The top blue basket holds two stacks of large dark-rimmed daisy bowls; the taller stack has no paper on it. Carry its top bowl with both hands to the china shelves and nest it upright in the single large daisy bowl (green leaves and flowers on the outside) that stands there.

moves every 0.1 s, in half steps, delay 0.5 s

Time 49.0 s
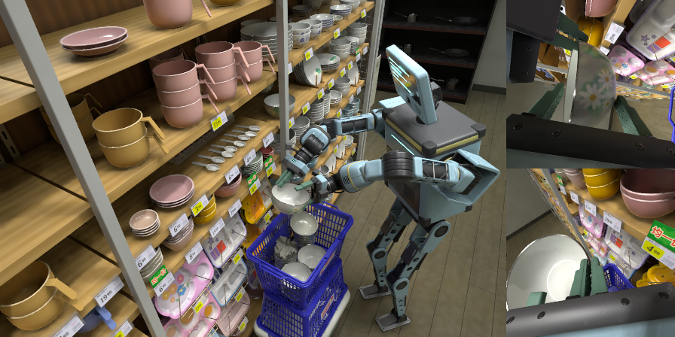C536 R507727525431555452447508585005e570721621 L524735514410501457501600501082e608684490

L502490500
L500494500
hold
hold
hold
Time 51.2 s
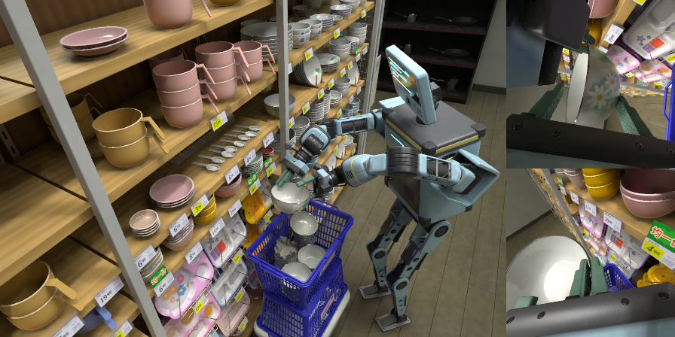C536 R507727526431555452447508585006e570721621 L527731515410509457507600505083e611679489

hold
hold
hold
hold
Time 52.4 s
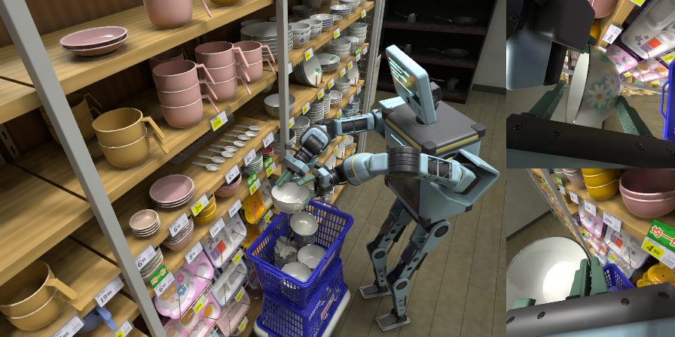C536 R507727526431555452448509585005e570721621 L527731516410510457509599506083e612678489

L494504492495500505500
L496500493495500503500
hold
hold
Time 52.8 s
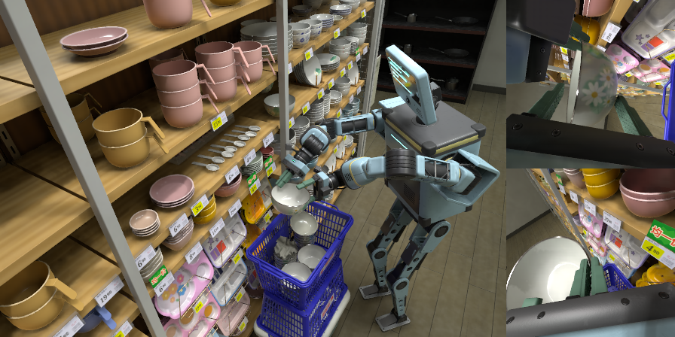C536 R507727526431555453448507585005e570721621 L527735515410506457506600503082e610681489

hold
hold
hold
L500500500500500500497
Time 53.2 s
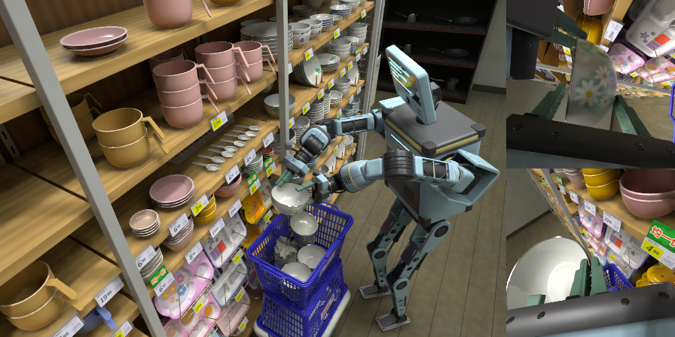C536 R507727526431555452448508585005e570721621 L525735513410502457503600499078e609683490

L500500500500500500496
hold
L502500500500500500497
hold
L500500500500500500497
hold
L500498500500500500497
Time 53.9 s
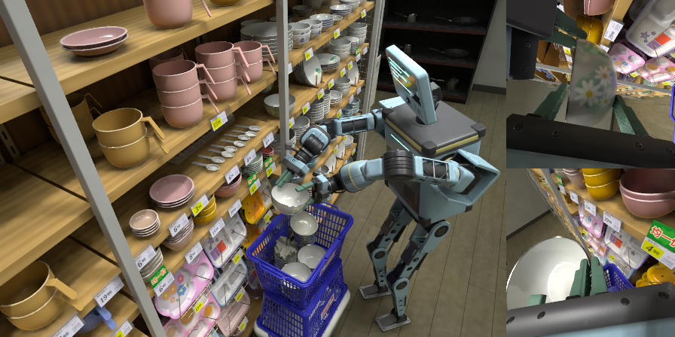C536 R507727526431555452448508585005e570721621 L525735513410502457503600499074e609683490

hold
L500498500500500502497
hold
L500498500500500500497
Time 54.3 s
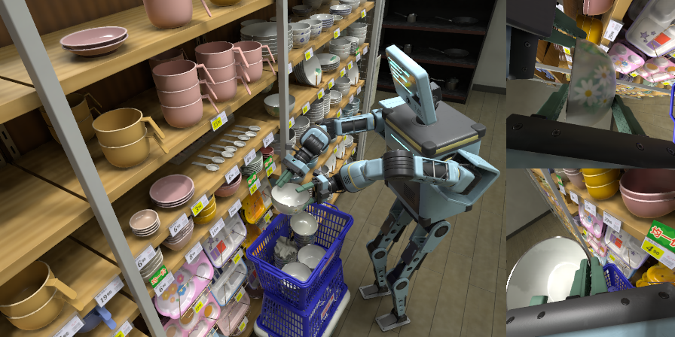C536 R507727526431555452448508585005e570721621 L525736513410502457503600499068e609683490

hold
hold
hold
hold
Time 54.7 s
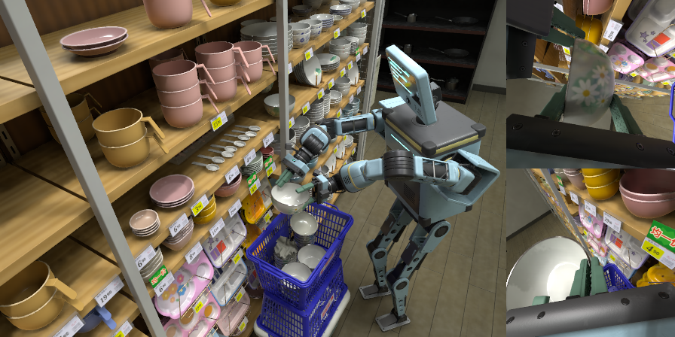C536 R507727526431555452448508585005e570721621 L525736513410502457503600499063e609683490

hold
hold
L500496502
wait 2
R503498505 L501494504
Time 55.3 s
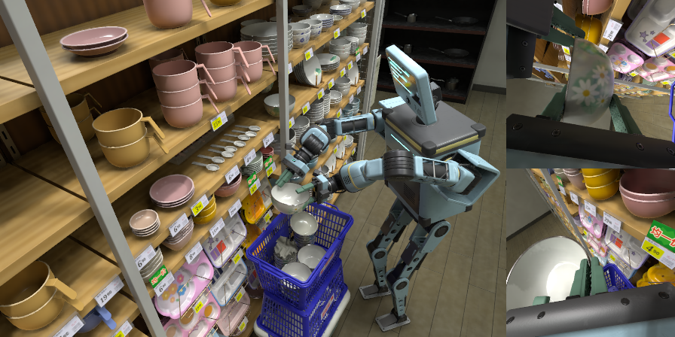C536 R507727526431554452448508585005e570721621 L525736513410503456503600499061e609683490

R505494512 L505490512
R511490521500498500500 L511484523
R515486532 L514482534e501488523
R520480544500500498500 L520474544500500500500e503482530
R524476555 L524468553e505478530
R529472565500504498500 L528466562500504498500e505480532
R536470573503506497500 L532466570500508498500e506478532
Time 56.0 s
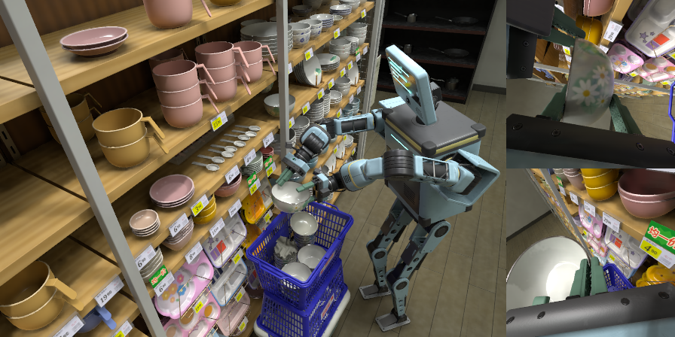C536 R508726527431554452448508585005e570721622 L526735515410503456503600499061e609683491

R539462577502510499500 L534458570502510500500e512472528
R538462579500512498500 L534460570502512500500e512474526
R538464579501514496500 L532462570500516498500e516472520
R540464580501518496500 L532460570500518498500
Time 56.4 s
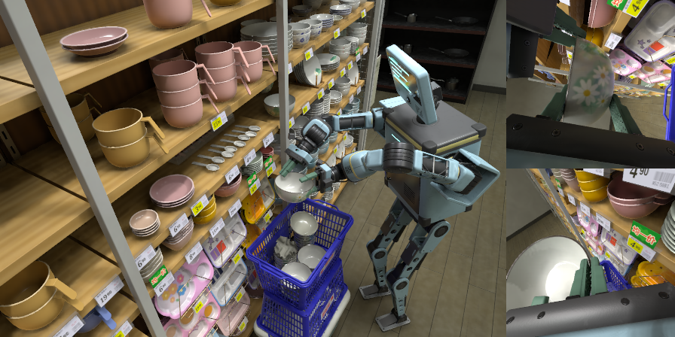C536 R512721537432555452448509585005e569720631 L531730525410504457505600500061e610679496

R540462580502520499500 L531460567500520500500
R540464580502522499500 L531462567500522498500
R542464580500524498500 L529462567500524498500
R542462580500526498500 L529462567502524499500
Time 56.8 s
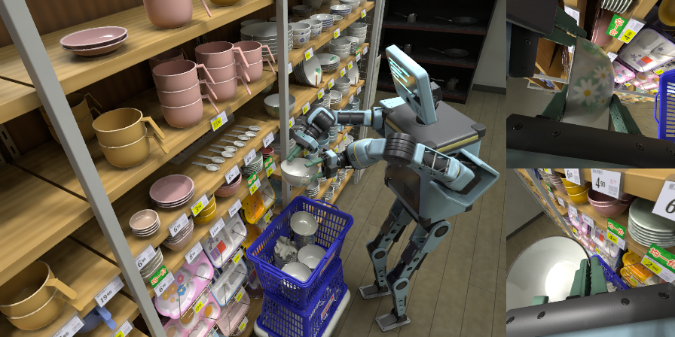C536 R520714554430557458454509588005e570717644 L538722540407506464506600500061e612673502

R543464578501528496500e518456537 L527462566500526498497
R543462578501528496500e527432548 L527460566500528498500
R544462579500530498500e539420553 L525460566500532500496e520478495
R544464581501532496500e545420550 L525460568500532500509
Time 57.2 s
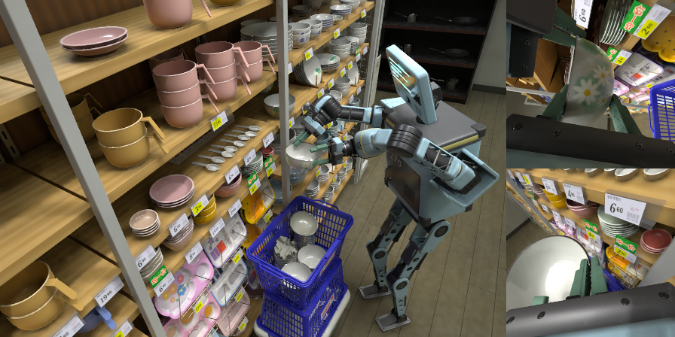C536 R529706571425559470469509595005e572712654 L544714555403509479509600500061e615668504

R544460581501532496500e550422547 L522454569500534500497
R542464580499534494500e552430541 L520460571500534498500
R542462580499536496500e560428540 L515458572500534498509
R542456580499536496500e565430539 L515450574502536500497
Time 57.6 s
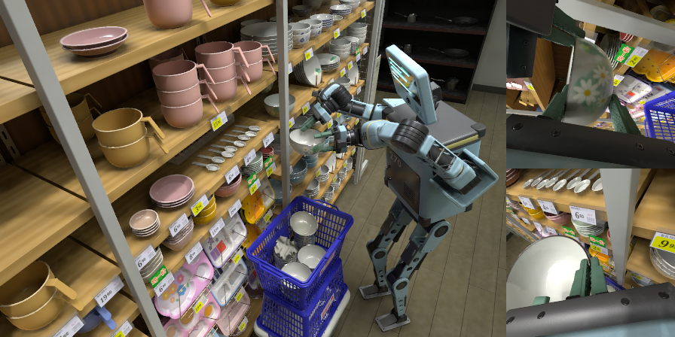C536 R538698589422560486489509599005e576702663 L550706570401511499511599498059e619663504

R540460580499536496500 L514456576500536498500
R536462579501534496500e561452529 L510456577500536498496e496502499
R528466571499530496500e567452529 L505460571500532500509e494504509
R524468561499526496500e562458523 L503462563502528500500e497502514
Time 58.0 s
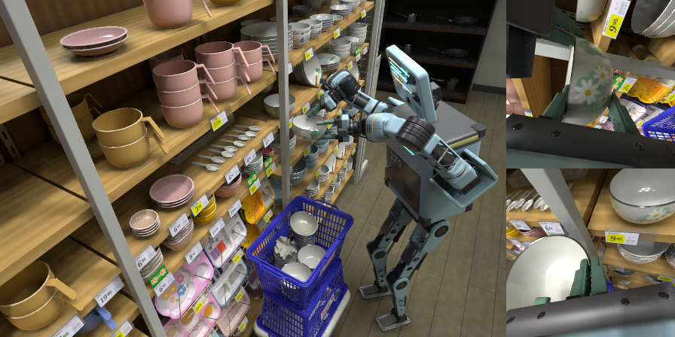C536 R547690606422563505514509599005e586686674 L554697585404514523513599495058e622660503

R519478550499520496500e546474515 L504478552500522500500
R515472539498516500500e542476512 L500468541501516502500
R508486527500510498500e525486506 L499484529502512500500
R504492516500506498500e516490504 L500488518502508500500
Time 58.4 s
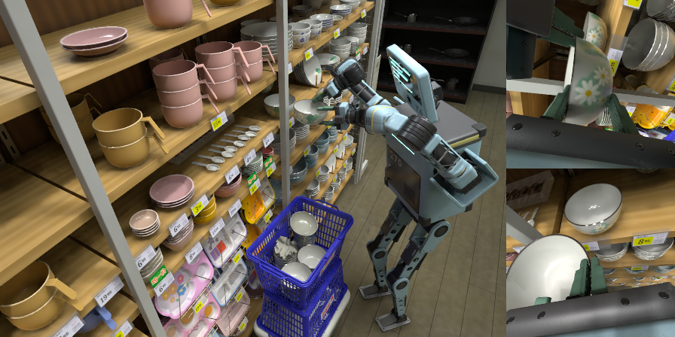C536 R556681624428564525540509591005e599674681 L557688601414516548514599491057e623659503

R503494505500502500500
L500496502
R499502498
hold
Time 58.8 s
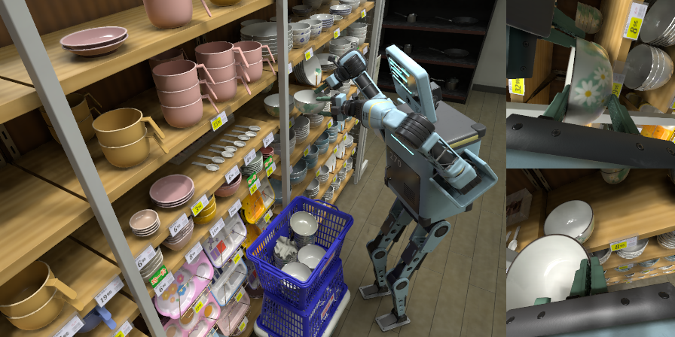C536 R559676634434566535554509584005e610667685 L557683611422517560513599489057e623659506

hold
Le479522493
Le461542484
L500498502e457550483
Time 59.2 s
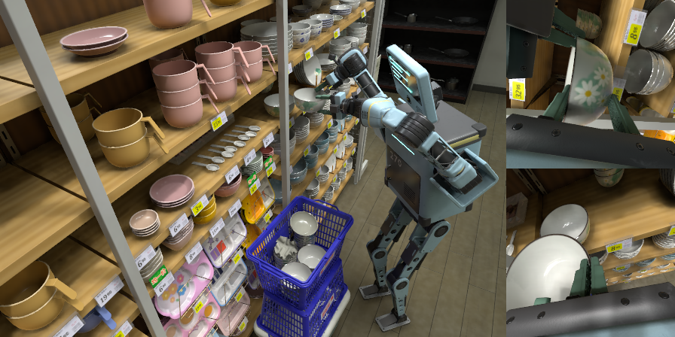C536 R560675636435566537556509583005e613666686 L557682613423517562513599489057e623659507

Le456558487
Le457560490
Le463558493
L502498500e462564497
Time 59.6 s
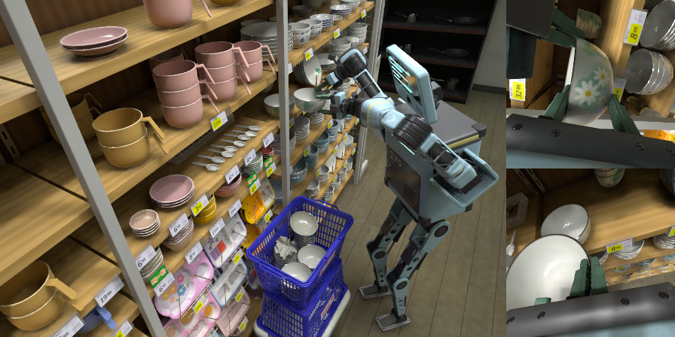C536 R560675636434566537555509583005e613666686 L557682613423517562513599488057e622660506

Le465562500
R494500499 L495494503
R491500502 L490496506503500503500
R486494505500498500500 L488490507
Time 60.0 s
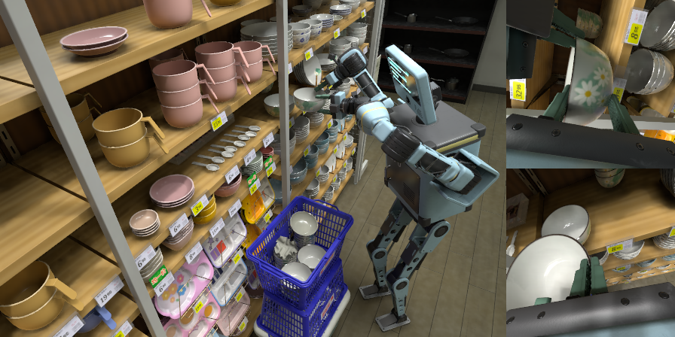C536 R560674636434566537555509583005e613666686 L557682613423517562513598488057e613671504

R478494507502496500500 L481490510501498504500
R469490509501494502500 L472488512503496505500
R462486511501494502500 L468484515503496503500
R462478513502494500500 L465478516503496503500
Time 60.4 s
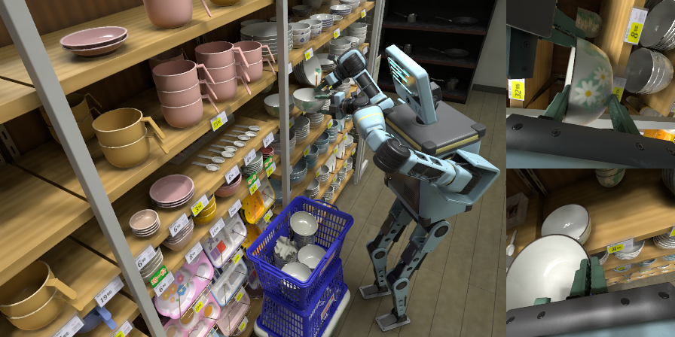C536 R559675636434566537555509583005e612666686 L556682613423518562513598488057e607682503

R461474515502496500500 L467472519
R463474518500502502500 L467468517505498505500
R464476520500508502500 L471468518506500508500
R468486521501516502500 L477474517506504508500
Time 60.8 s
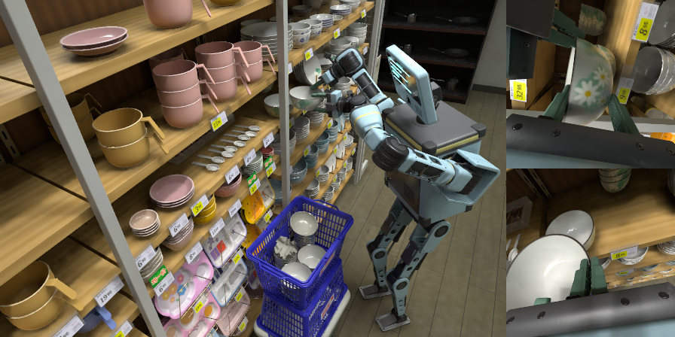C536 R553673638433565536553509584005e612667686 L551680615422516560512599489057e606682506

R472496520501520502500 L482482516506506508509
R477502517499522504500 L482490514506508510500
R480506516501522504500e494490484 L480496514506510508500
R485510513503520503500 L476506513505512505500
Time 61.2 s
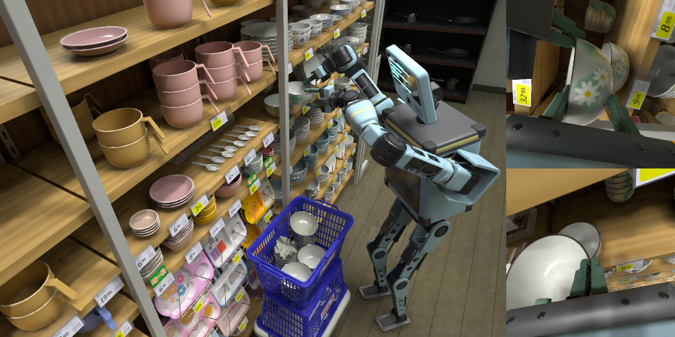C536 R545667641432564535553509584005e610667685 L544675618420513559510599491058e607681512

R487510511503520503500 L474508512505514505500
R487514511503520503500 L474512512505516505500
R487514511503520505500 L474512512505516505500
R490512508501518504500 L476512513503516505500
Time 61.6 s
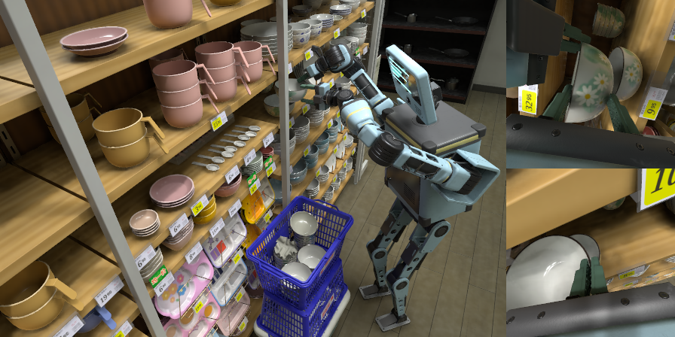C536 R540666645437563545565510576005e608666682 L539672622422507563504600494057e606683516

R492510506501516502500e495494486 L478512513503514503500
R495508505501512502500e499490485 L481512512503512503500
R498504501501506502500 L488508505501508502500
L495502503500504500497
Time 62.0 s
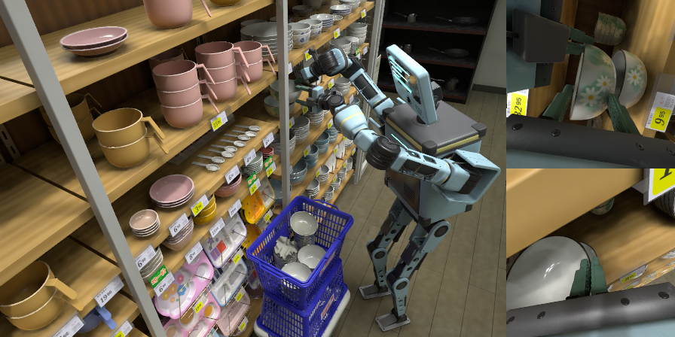C536 R536669648444561556576510565005e606665678 L534674624430502571500600497057e604688517

R502494499
hold
L502500500500498500497
hold
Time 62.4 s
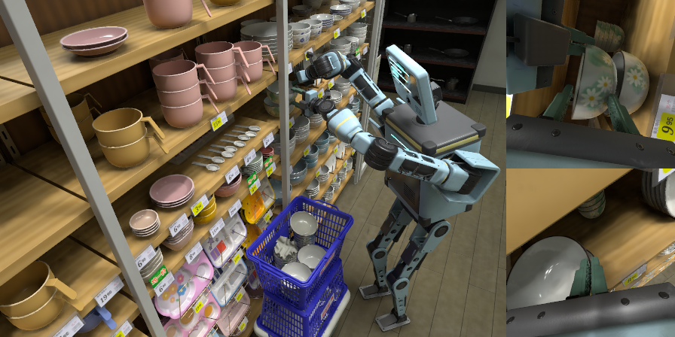C536 R535672650450559563583511555005e604664675 L529677627437499578498600499057e603690519

L498500501501500502497
L500498502
L500498502500500500497
L500498500500500500500
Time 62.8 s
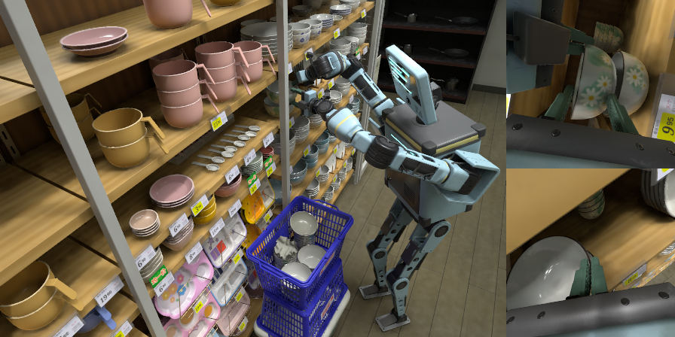C536 R535671650450559563583511555005e604664675 L529677627438500578499600499052e604689519

L501498502502500500497
R500500500500500500500 L500500500500500500500
hold
L500498500500500500497
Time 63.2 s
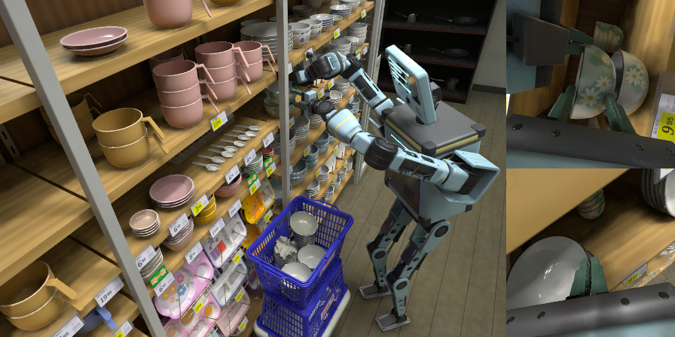C536 R534672650450559564583511555005e604664675 L529677627437500578498600499046e603690519

hold
L500498500500500502497
hold
L500498500502500500500
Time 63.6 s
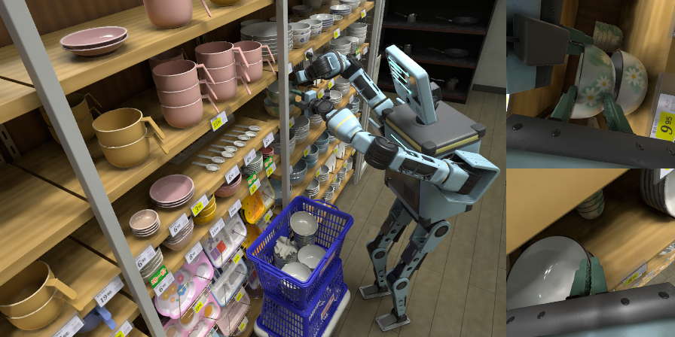C536 R534672650450559564583511554005e604664675 L529677627437500578499600499044e603689519

hold
hold
L500498502500500502497
L500500502500500500496
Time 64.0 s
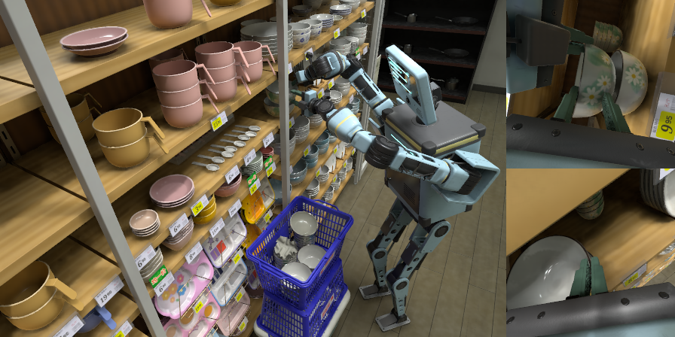C536 R534672650451559564583511554005e604664675 L529677627437501578499600498039e604688519

hold
hold
hold
hold
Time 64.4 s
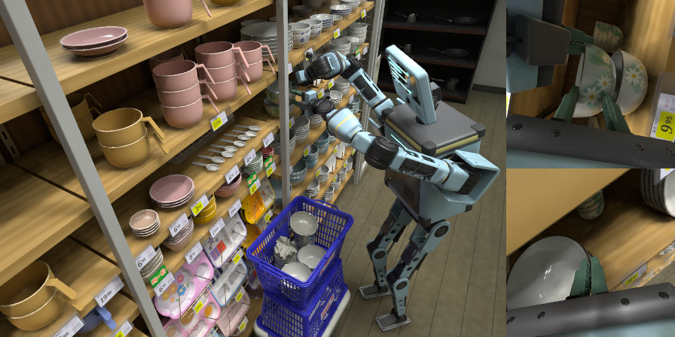C536 R534672650451559564583511554005e604664675 L529677626437500578499600499037e603689519

L500498502
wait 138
R500500498 L499502504
R500504500 L499504506
R500506502 L496508507
R500508502 L496508507501500502512
R500506500498500500500 L499504506
R503504497498504500500 L502498500
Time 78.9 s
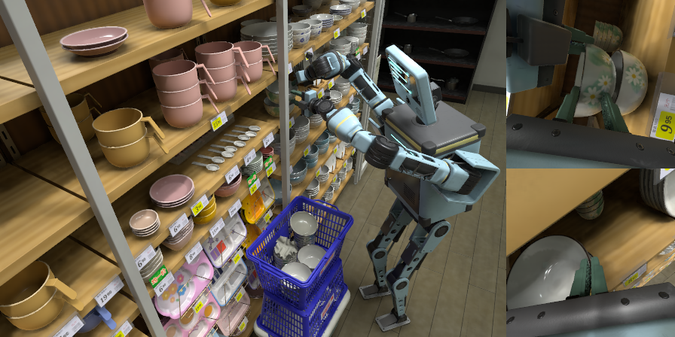C536 R534672651451559564583511554005e604664675 L529677626437501578499600498036e604688519

R504506493498510500500e505486487 L511494490
R504510491496514501500e505480479 L517494481
R504512491493522502500e503478472 L524498469
R502516490493528504500e500478465 L528502462
